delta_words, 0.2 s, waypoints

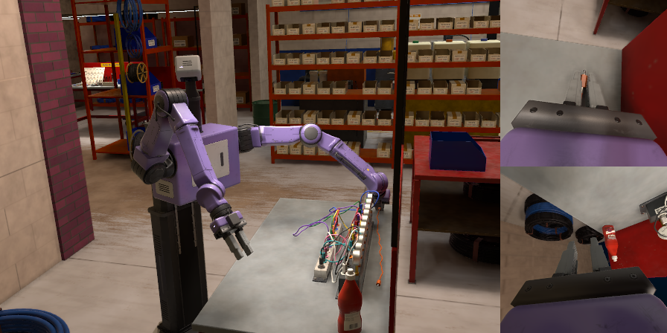R -50 672 1354, 46 73 -50, 74 0 67, 27. L 540 840 2094, 23 76 60, 94 0 -35, 13. Base. Camera 859, -1 29 96, 100 5 0

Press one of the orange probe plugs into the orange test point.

R right 1 L right 1 down 1 tipaway 0 close 13 B500500500
